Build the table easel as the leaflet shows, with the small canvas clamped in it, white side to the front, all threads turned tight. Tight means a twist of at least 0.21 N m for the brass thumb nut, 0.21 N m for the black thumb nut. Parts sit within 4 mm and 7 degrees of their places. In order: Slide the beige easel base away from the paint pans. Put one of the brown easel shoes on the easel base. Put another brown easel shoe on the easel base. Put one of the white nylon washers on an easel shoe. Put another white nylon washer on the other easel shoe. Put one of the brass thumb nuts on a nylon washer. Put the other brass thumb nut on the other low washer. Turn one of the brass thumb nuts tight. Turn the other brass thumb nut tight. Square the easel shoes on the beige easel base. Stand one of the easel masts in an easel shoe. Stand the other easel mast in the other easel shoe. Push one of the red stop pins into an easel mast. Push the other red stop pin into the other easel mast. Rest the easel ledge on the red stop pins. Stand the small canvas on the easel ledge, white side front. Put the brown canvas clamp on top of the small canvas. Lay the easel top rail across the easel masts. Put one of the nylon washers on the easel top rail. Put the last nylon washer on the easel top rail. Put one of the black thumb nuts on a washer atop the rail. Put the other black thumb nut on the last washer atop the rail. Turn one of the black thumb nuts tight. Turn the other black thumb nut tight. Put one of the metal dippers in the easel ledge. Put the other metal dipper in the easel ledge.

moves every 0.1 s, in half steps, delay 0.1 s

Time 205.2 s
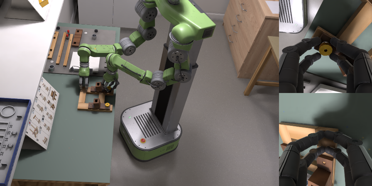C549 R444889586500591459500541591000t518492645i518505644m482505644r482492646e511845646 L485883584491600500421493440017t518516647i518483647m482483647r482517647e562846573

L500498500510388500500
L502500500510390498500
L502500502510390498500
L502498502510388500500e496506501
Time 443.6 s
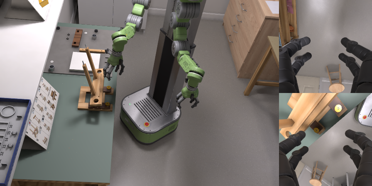C549 R490840574488598484562521575078t518453646i518547647m482547647r482453647e519800653 L600846529500600500599500513059t519538646i518462646m482462646r482538646e590803603

R506504523499434533500
R506506523502434536500
R506508523504436538500
R506508523506438540500
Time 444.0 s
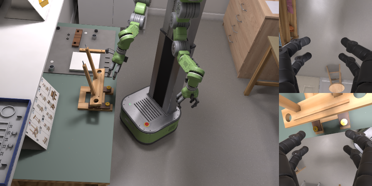C549 R491841577474593474513530594078t518453646i518547647m482547647r482453647e524806664 L600846529500600500599500513059t519538646i518462646m482462646r482538646e590803602

R506510523508438541500
R506512523511440543500
R505514521513442543500
R503516522515444544500
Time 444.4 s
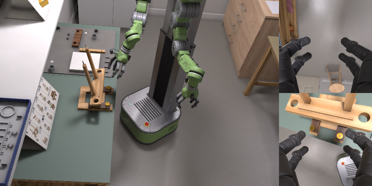C549 R492843581460585465463520591078t518453646i518547647m482547647r482453647e528810675 L600846529500600500599500513059t519538646i518462646m482462646r482538646e590803602

R504516524517446546500
R506516523520448548500
R506518523522450549500
R506520523524452551500
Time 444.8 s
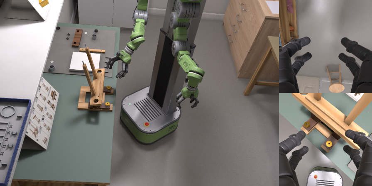C549 R492846585448575458429490569078t518453646i518547647m482547647r482453647e531812686 L600846529500600500599500513059t519538646i518462646m482462646r482538646e590803602

R505520521526454551500
R503522522528456550500
R503524522528458552500
R503524520531460554500
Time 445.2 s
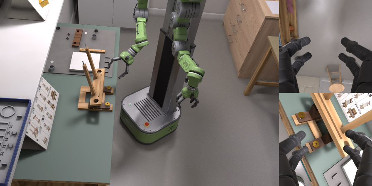C549 R493850589438562453422450537078t518453646i518547647m482547647r482453647e532814695 L600846529500600500599500513059t519538646i518462646m482462646r482538646e590803602

R503528520533462556500
R503528520533466556500
R505534519535468555500
R504534514535472553500
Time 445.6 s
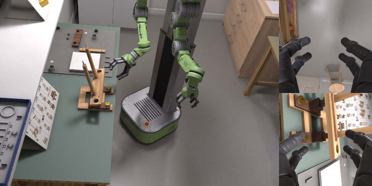C549 R493856593429547448444417502078t518453646i518547647m482547647r482453647e531815701 L600846529500600500599500513059t519538646i518462646m482462646r482538646e590803602

R502534510527480542500
R501532508519486529500
R501520506510494515500
hold
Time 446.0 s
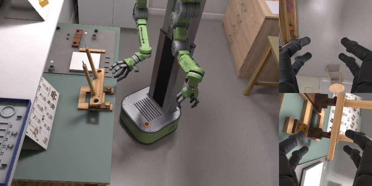C549 R494863595424536445471407479078t518453646i518547647m482547647r482453647e531816702 L600846529500600500599500513059t519538646i518462646m482462646r482538646e590803602

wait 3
R500500502
hold
R500502500
hold
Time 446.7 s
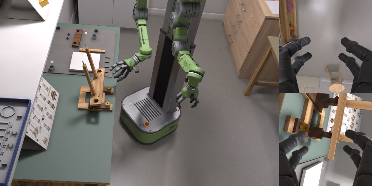C549 R494863595424536446471407479078t518453646i518547647m482547647r482453647e531816701 L600846529500600500599500513059t519538646i518462646m482462646r482538646e590803602

hold
hold
B500500497
B500501488
R498498502 B500503475
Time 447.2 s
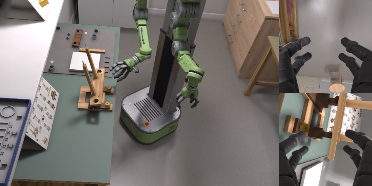C549 R493863595424536446471407479078t518453646i518547647m482547647r482453647e531817701 L599846529500600500599500512059t519538646i518462646m482462646r482538646e590803602

B501504461
B501505449
B502506438
R500500502 B502508431
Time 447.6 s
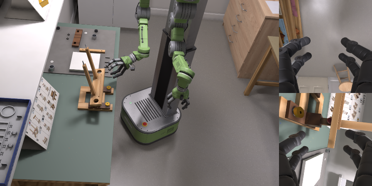C549 R486863604418536456468407483078t518453646i518547647m482547647r482453647e535816704 L583846525500600500600500500059t519538646i518462646m482462646r482538646e584803600

B502508425
B502508423
B502508422
B502508425
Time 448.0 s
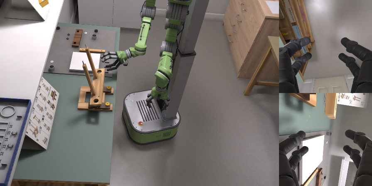C549 R475863622410536475465407490078t518453646i518547647m482547647r482453647e545816709 L553846524500600500598500478059t519538646i518462646m482462646r482538646e571803597

B501507430
B501506437
B501505446
B502504457
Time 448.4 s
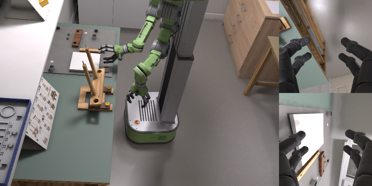C549 R470863640407536493464407497078t518453646i518547647m482547647r482453647e556816712 L526846529500600500591500459059t519538646i518462646m482462646r482538646e558803596

B501503470
B500502484
hold
hold
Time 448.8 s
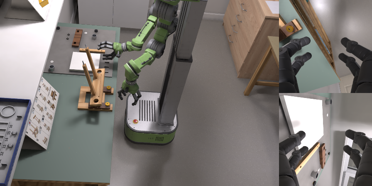C549 R468863648407536500464407500078t518453646i518547647m482547647r482453647e561816712 L516846532500600500588500452059t519538646i518462646m482462646r482538646e552803597

hold
hold
hold
hold
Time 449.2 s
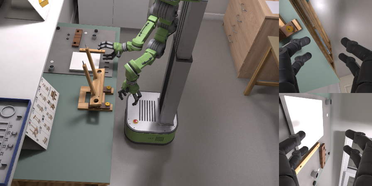C549 R469863647407536500464407500078t518453646i518547647m482547647r482453647e561816712 L517846532500600500588500453059t519538646i518462646m482462646r482538646e552803597

R504516499t500506500i500495500m500495500r500505500 L478492489494514503500t500495500i500505500m500505500r500495500
R508534499500498500500t500512500i500489500m500489500r500511500 L452486477491532506500
R506546497t500512500i500488500m500488500r500512500 L422476468485548508500t500495500
R500546498500498502500t500512500i500488500m500488500r500512500 L401470463481558511500t500495500i500505500m500505500r500495500
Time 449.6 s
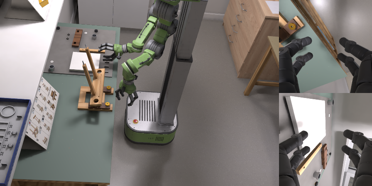C549 R469868647407536499464407500064t518461647i518541647m482541647r482459647e561817711 L510844528498600496580500440052t519534647i518466646m482465646r482534646e550803595

R498530498t500502500i500493500r500507500 L391462464478562514500t500495500i500505500m500505500r500495500
Rt500507499i500490498m500490498r500510498 L386458471478562514500t500495500i500505500m500505500r500495500
Rt500502500i500498500m500498500r500502500 L387454479478562512500t500495500i500505500m500505500r500495500
Ri500496499m500496499r500504499 L387450487476560512500t500495500i500505500m500505500r500495500
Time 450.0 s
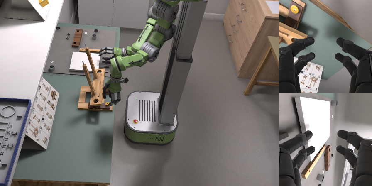C549 R469873646406535499465406499045t518469646i518530646m482530646r482470646e559818709 L486837521486598485547494412041t519528647i518471646m482470646r482529646e542802588

Rt500511497i500484496m500484496r500516496 L388446495476558512500t500495500i500505500m500505500r500495500
Rt500502500i500499500m500498500r500501500 L389444501476556512500t500495500i500505500m500505500r500495500
Rt500506499i500493499m500493499r500507499 L391442505476554512500t500495500i500505500m500505500r500495500
Rt500496502i500507503m500507503r500493503 L392440509474554512500t500495500i500505500m500505500r500495500
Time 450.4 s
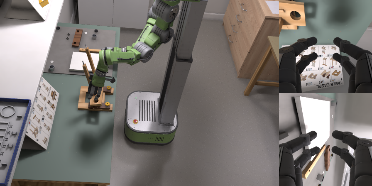C549 R469873646406535499465406499031t518475645i518522645m482522645r482478645e560818709 L462826519471593478508480402030t519522646i518476646m482476646r482523646e532799583

Rt500497501 L393440517474554514500t500495500i500505500m500505500r500495500
Ri500505501 L392442523474552516500t500495500i500505500m500505500r500495500
Rm500503500r500497500 L394452533477548522500t500495500i500505500m500505500r500495500
Ri500501500 L394462545479544523500t500495500i500505500m500505500r500495500
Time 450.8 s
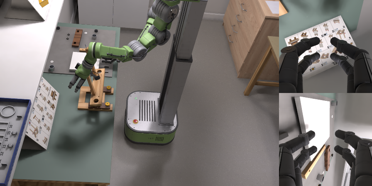C549 R469873646406535499465406499039t518472646i518527647m482527647r482473647e560818709 L438814522454585476475462411018t519516646i518482646m482481646r482518646e523795580

L400472562481544523500t500495500i500505500m500505500r500495500
L409480577483544519500t500495500i500505500m500505500r500495500
L426490595480544511500t500495500i500505500m500505500r500495500
L440498611474546504500t500495500i500505500m500505500r500495500
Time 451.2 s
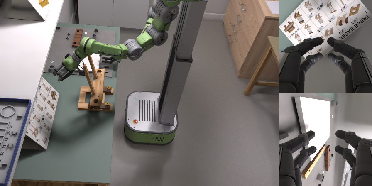C549 R469873646406535499465406499040t518472646i518528647m482528647r482472646e560818709 L417809536437575483455446429006t519510647i518487647m482487647r482512647e517795582

Re500502500 L456504620471548496500t500495500i500505500m500505500r500495500e492500542
L465504623469550495500i500505500m500505500r500495500
L471506624469550495500i500505500m500505500r500495500
L475508623467550495500t500497498i500505498m500504498r500496498
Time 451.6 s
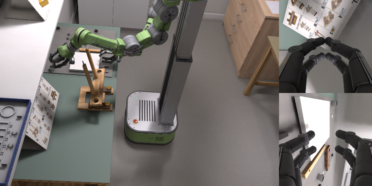C549 R469873647406535499465406499040t518472646i518528647m482528647r482472646e560819709 L407810561434574490434436461000t519505647i518492647m482492647r482507647e515795591

L476518619467550493500t500495498i500507497m500506497r500494497
L476532617466550491500
L477552609470548487500m500505498r500495498
L479568598469548485500
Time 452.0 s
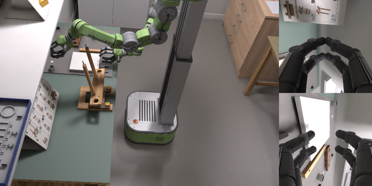C549 R469873646406535499465406499040t518472646i518528647m482528647r482472646e560819709 L401816586436577495423436504000t519505647i518493647m482493646r482506646e513796599

L484580594471548484500
L490582591471550484500
L498584589471552484500i500505497
L506584588472552486500
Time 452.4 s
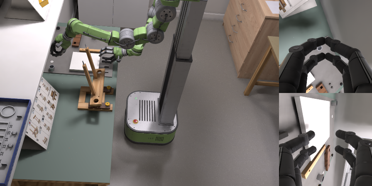C549 R469873647406535499465406499040t518472646i518528647m482528647r482472646e560819709 L398833605445584499425451545000t519505647i518493647m482493646r482506646e509796606

L514586589472554486500t500496498
L520584588472556486500i500505498m500504498
L526586589472560486500t500497498r500496498
L532584586472560488500
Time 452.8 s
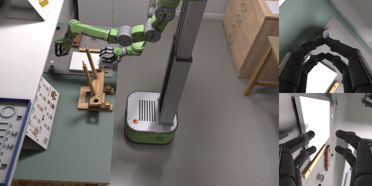C549 R469873647406535499465406499040t518472646i518528647m482528647r482472646e560819709 L401852624455589501446472579000t519504646i518492646m482493646r482506646e506797613

L539584583472562488500
L544580574472560488500
L542564560476552490500
L535548545483540493500t500497499i500505498
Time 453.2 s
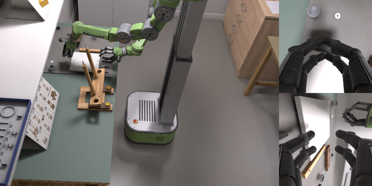C549 R469873647406535499465406499040t518472646i518528647m482528647r482472646e560819709 L409869641463593499485495599000t519505646i518492646m482493646r482506646e506798621

L518524525493522497500
hold
hold
L502498498500500500500t500498498
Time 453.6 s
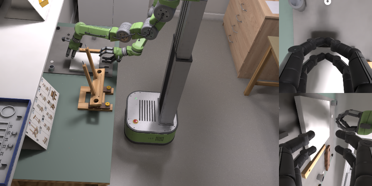C549 R469873647406535499465406499040t518472646i518528647m482528647r482472646e560819709 L412874646465594500499500600000t519505646i518492646m482493646r482506646e506798624

hold
Li500504498
hold
R502498498
Lm500503498r500497498
hold
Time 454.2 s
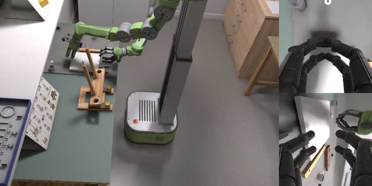C549 R469873647406535499465406499040t518472646i518528647m482528647r482472646e560819709 L412874646466594500499500600000t519505646i518493646m482493646r482506646e506798624

hold
L501524506
L500546512
L502546512500502500500
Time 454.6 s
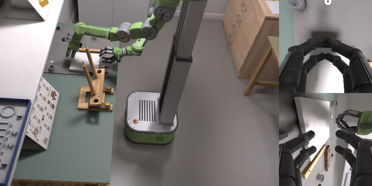C549 R469873646406535499465406499040t518472646i518528647m482528647r482472646e559819709 L412876646466594500499500600000t519505646i518493646m482493645r482506645e505798624

L501528508
L502518502
L500510500
L502512498
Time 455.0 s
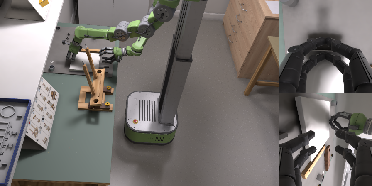C549 R469873646406535499465406499040t518472646i518528647m482528647r482472646e559819709 L411883648466594500500500600000t519505646i518493646m482493645r482506645e502797626

L502514498
L502516498
L502516500
L506512499
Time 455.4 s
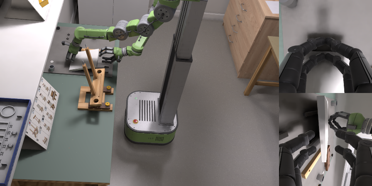C549 R469873646406535499465406499040t518472646i518528647m482528647r482472646e559819709 L410885648465594500500500600000t519505646i518493646m482493645r482506645e500796626

Lm500503500r500498500
hold
Lm500502500
R498500500500500498500
